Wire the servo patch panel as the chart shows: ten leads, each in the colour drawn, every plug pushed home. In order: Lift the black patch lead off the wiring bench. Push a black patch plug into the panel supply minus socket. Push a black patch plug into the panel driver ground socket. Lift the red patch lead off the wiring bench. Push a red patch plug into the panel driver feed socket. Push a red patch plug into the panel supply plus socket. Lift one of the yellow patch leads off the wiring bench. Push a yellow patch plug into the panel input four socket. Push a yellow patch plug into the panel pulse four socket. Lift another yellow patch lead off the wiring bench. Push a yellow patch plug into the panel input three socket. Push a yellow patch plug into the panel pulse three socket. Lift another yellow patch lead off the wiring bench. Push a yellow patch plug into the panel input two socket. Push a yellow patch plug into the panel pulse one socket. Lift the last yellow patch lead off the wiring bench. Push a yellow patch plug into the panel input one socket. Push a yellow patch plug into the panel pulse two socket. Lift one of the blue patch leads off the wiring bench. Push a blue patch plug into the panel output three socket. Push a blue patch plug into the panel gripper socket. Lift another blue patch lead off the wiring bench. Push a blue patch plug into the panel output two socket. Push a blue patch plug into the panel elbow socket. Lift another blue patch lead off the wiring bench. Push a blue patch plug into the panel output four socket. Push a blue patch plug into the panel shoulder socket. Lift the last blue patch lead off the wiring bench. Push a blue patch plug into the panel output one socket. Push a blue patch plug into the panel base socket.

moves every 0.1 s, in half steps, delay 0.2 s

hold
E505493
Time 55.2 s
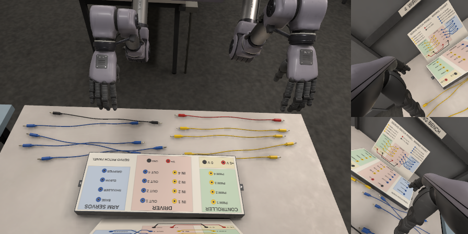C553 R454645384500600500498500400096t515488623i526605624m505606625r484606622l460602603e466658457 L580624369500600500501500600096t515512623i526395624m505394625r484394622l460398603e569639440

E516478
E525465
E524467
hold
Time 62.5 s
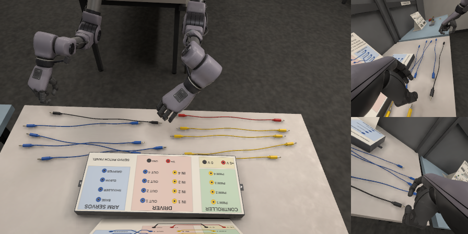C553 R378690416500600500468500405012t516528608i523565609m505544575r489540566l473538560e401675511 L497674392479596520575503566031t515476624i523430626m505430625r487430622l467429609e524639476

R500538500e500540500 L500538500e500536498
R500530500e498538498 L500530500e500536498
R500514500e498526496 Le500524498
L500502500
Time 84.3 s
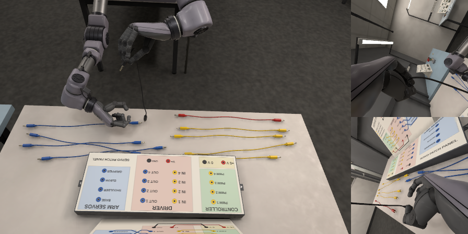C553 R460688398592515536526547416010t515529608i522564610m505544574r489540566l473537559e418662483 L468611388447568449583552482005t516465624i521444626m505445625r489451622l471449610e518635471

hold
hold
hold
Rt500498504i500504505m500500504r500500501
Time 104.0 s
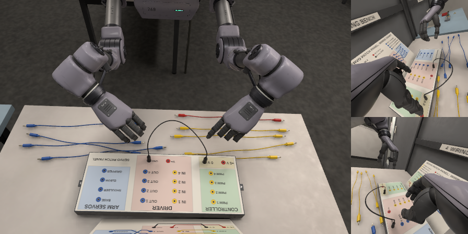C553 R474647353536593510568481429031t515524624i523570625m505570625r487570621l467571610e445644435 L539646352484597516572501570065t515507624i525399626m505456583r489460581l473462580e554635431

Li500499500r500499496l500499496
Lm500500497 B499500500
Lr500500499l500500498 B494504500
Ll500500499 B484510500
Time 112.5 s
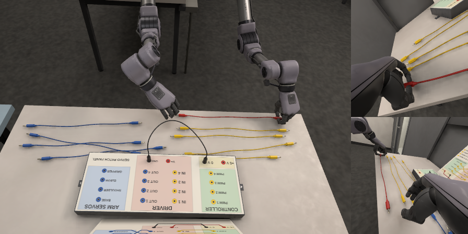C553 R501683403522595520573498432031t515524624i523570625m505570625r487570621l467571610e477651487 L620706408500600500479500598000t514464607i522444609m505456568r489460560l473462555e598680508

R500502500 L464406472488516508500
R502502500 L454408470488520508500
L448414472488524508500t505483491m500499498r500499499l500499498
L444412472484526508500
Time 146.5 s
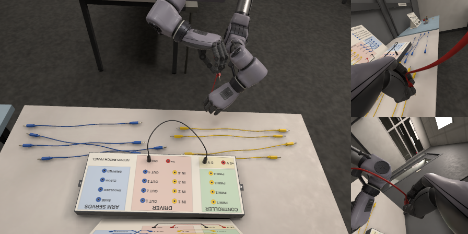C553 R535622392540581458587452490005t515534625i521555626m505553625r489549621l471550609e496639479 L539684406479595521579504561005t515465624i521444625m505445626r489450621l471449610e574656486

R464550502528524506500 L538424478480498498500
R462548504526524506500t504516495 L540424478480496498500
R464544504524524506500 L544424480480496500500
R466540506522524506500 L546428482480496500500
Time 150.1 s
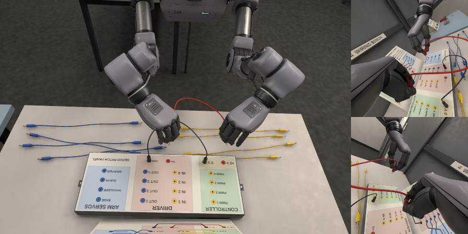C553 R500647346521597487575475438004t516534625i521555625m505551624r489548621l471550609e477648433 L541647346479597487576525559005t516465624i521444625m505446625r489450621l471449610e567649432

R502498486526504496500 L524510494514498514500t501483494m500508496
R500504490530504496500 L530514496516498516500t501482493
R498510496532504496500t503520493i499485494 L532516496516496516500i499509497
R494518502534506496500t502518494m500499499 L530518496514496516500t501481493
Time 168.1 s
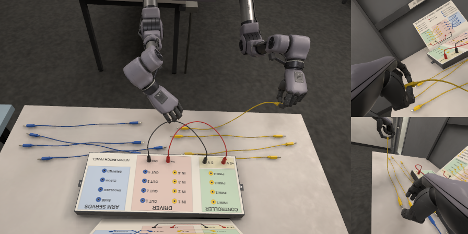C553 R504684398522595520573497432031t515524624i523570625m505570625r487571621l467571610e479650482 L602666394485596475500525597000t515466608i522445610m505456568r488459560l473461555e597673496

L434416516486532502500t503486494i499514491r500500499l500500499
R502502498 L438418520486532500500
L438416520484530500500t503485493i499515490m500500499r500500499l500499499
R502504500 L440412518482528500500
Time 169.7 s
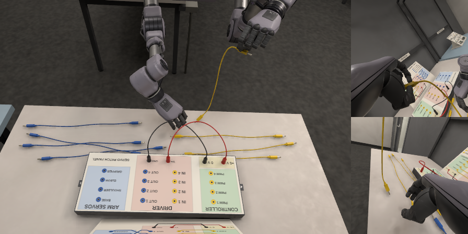C553 R508692397522595520573497432031t515524624i523570625m505570625r487571621l467571610e482648482 L552611396465585460549553569000t515465608i522445611m505455564r488458557l472460551e574647479

R504510500 L466490488500502500500
R504508500 L476492492
R504504498 L486494496
L494498498
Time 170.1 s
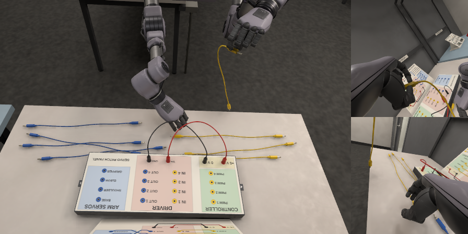C553 R509694397522595520573497432031t515524624i523570625m505570625r487571621l467571610e482648482 L543608393464585461551553568000t515465609i522445611m505455563r488457556l472460551e568642479

hold
hold
hold
hold
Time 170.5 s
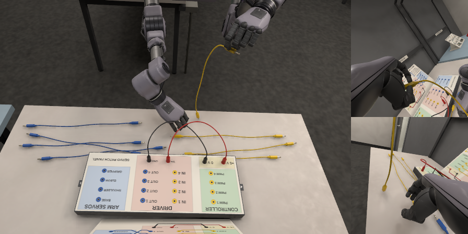C553 R510695396522595520573497432031t515524624i523570625m505570625r487571621l467571610e482647482 L542607393464585461551553568000t515465609i522445611m505455563r488457556l472460551e567641479

hold
hold
hold
hold
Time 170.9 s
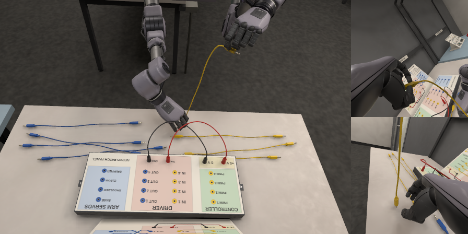C553 R510695396522595520573497432031t515524624i523570625m505570625r487571621l467571610e482647482 L542607393464585461551553568000t515465609i522445611m505455563r488457556l472460551e567641479

hold
hold
hold
R502506502498496502500
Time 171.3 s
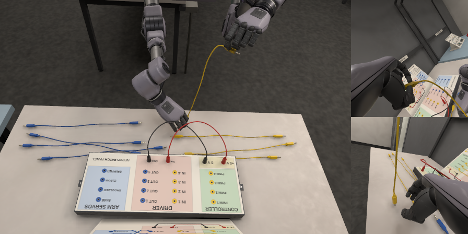C553 R510695396522595520573497432031t515524624i523570625m505570625r487571621l467571610e482647482 L542607393464585461551553568000t515465609i522445611m505455563r488457556l472460551e567641479

R504512502498492504500
R516518504494484504500
R528518506492480506500
R532514514494484504500
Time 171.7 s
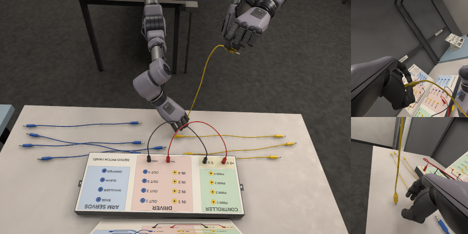C553 R510697397520596520576498435031t515524624i523570625m505570625r487571621l467571610e483646481 L542608393464585461551553568000t515465609i522445611m505455563r488457556l472460551e567641479

R530506520496492502500
R522506522
R510502518
R502500508
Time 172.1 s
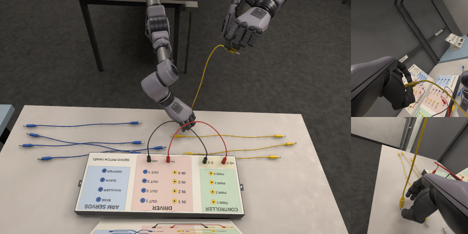C553 R517699400515597517582497443031t515524624i523570625m505570625r487571621l467571610e487648482 L542607393464585461551553568000t515465609i522445611m505455563r488457556l472460551e567641479

hold
hold
hold
R502500502t500502500i500499500m500499500r500499500l500498500
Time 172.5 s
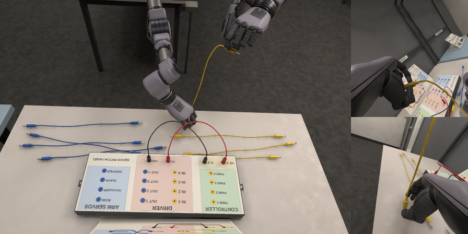C553 R517699401515597517582497443031t515524624i523570625m505570625r487571621l467571610e488653485 L542607393464585461551553568000t515465609i522445611m505455563r488457556l472460551e567641479

R504500504t500504499r500495500l501496500 Lt504483491i499518486
R504500504t501512497i500495499m500497499r501494500l501495500 Li499517487
Rt500502500i500498500m500498500r500499500l500498500 Lt504484492
Rt500501501i500496500m500496500r500498500l501496500
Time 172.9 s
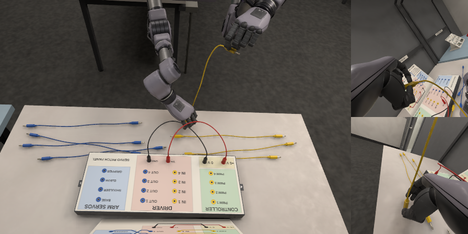C553 R518699402515597517582497443027t515527624i522569625m505569625r487568621l467568610e488653485 L542607393464585461551553568000t515465609i522445611m505455563r488457556l472460551e567641479

Rt500499502r500496500l501494500
Rt500502500i500496500m500496500l501494500
Rt500504500i500496500m500496500r500496500l501494500 Lt503485493i499516488
Rt500505500i500496500m500496500r500496500l501494500
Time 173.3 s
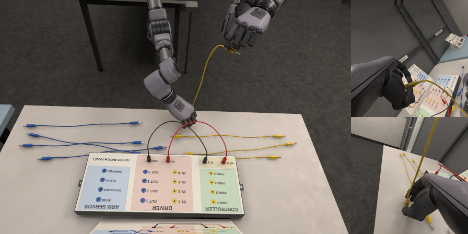C553 R518699402515597517582497443020t515530624i522564625m505565625r488564621l469563610e488654485 L542607393464585461551553568000t515465609i522445611m505455563r488457556l472460551e567641479

Ri500496500m500496500r500496500l501494500
Rt500504500i500496500m500496500r500496500l501494499
Rt500501500i500496500m500496500r500496500
Rt500499500i500501500m500496500r500496500
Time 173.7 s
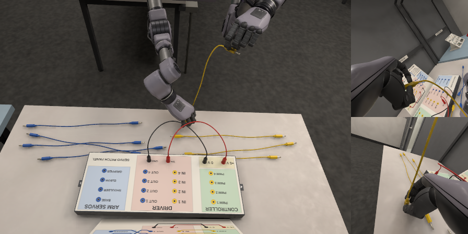C553 R518699402515597517582497443011t515534625i522560625m505560625r488559621l470555610e488654485 L542607393464585461551553568000t515465609i522445611m505455563r488457556l472460551e567641479

Rm500496501r500495500l500499500
Rm500496501r500495500
Rt500501500m500495500
Rt501508498i500496499m500498499r500499500l500501500
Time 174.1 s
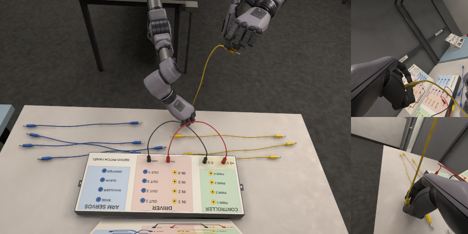C553 R518699402515597517582497443009t515534625i522561625m505555626r489553622l471552609e488654485 L542607393464585461551553568000t515465609i522445611m505455563r488457556l472460551e567641479

Rt502518494i499490497m500497497
Rt502520493i499489497m500496497
Rt502517494
Ri499489496m500495498l500499500
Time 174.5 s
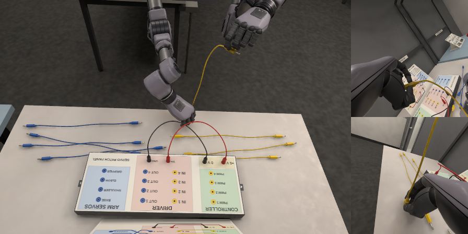C553 R518699402515597517582497443004t515538624i522560625m505553625r489551622l471553609e488654485 L542607393464585461551553568000t515465609i522445611m505455563r488457556l472460551e567641479

Ri499488495
Rt502516494i499487495m500494497r500499500
Rt503517494
hold
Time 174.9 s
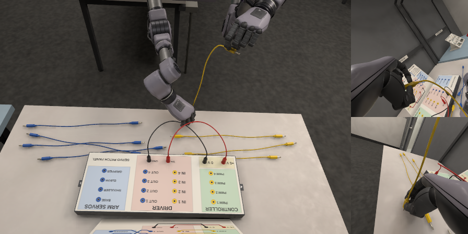C553 R518699402515597517582497443003t515539624i522560625m505553625r489551622l471552609e488654485 L542607393464585461551553568000t515465609i522445611m505455563r488457556l472460551e567641479

R498496498500502498500t503518493i499487495 L502504500502500500500
R490488496498502496500i499486495 L506512500506500502500
R478474494494502494500t503519492m500494497 L512526502510498506500
R462454492488504490500 L522544504518496512500
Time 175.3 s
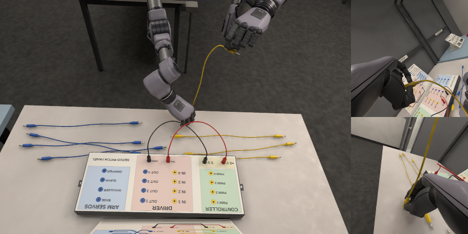C553 R518699402517597517582496442002t514539624i522560625m505553625r489550622l471552609e488654485 L542608393464585462551552569000t515465609i522445611m505455563r488457556l472460551e567641479

R452434492482506488500t504520492i499485495 L530558506526496514500
R448420498478504486500t504521491i499484494m500493497 L534564508528496516500
R450412504476500486500 L534568508530496518500
R456408512476496490500 L530568512532496518500
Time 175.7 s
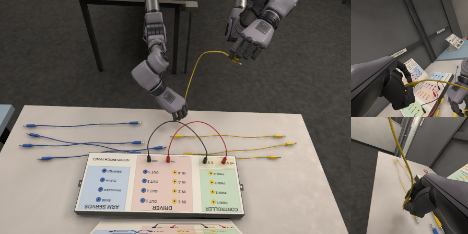C553 R509687400524597505579483441002t514539624i522560626m505553625r489550622l471552609e483659487 L547619395458587474544545578000t515465609i522445611m505455563r488457556l472460551e572646479

R462406520476494492500 L526568514532496518500
R470410526476492492500 L522564514530494518500
R478416530476490494500 L520564516530494518500
R486428532478490496500 L512560518530496518500
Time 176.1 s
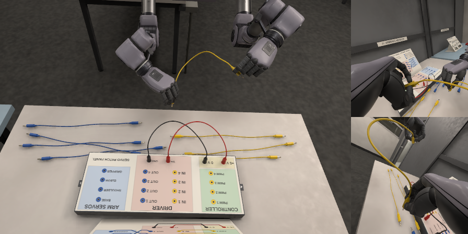C553 R500666402531594487579467448002t514539624i522560626m505552625r489550622l471552609e475664490 L553634398446584493536530588000t515465609i522445611m505455563r488457556l472460551e580653482

R494442528482490496500 L504556520530496520500
R502460518490490496500 L496550520530496520500
R510468510492490494500 L486550518530496520500
R518464498490490494500 L478552514530498520500
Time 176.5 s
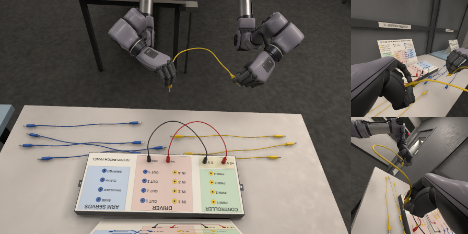C553 R498652408535590475581458460002t514539624i522560626m505552625r489550622l471552609e470666491 L555646403435575509530514595000t515466609i522445611m505455563r488457556l472460551e586661486

R522454490486488496500 L474554510530498520500
R526444482482488498500 L472558506530496520500
R530436478478488498500 L470560504530496520500
R534430476476486498500 L468564502530496518500
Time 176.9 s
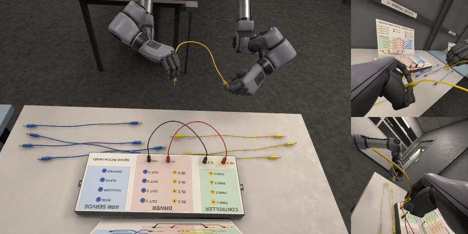C553 R502642407540587470583452471002t514539624i522560626m505552625r489550622l471552609e470663489 L550657406424560524527495596000t515466609i522445611m505455563r488457556l472460551e586666489

R540424474476486498500t505521491i499483493 L464566502530496518500
R546418472474486498500 L458568502532496518500
R550420472476488498500 L456566502530494518500
R558422472476486498500 L452568504530494516500
